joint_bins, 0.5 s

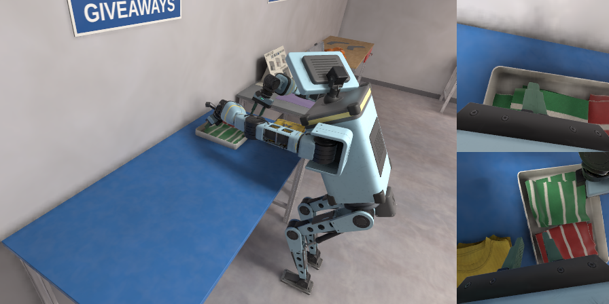R joints 114 33 -68 106 82 -90 -22, 532 -87 948, 21 28 -94, 98 1 22, 39. L joints 116 -2 -93 36 65 -56 -136, 784 34 838, 59 -3 -81, -6 -100 0, 0. Torso joints 342. Base. Camera -57 1329 1694, 39 -74 -56, -86 -51 8

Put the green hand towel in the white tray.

128 128 128 128 128 128 128 89 126 123 129 117 129 131 122 0 128 128 128 128
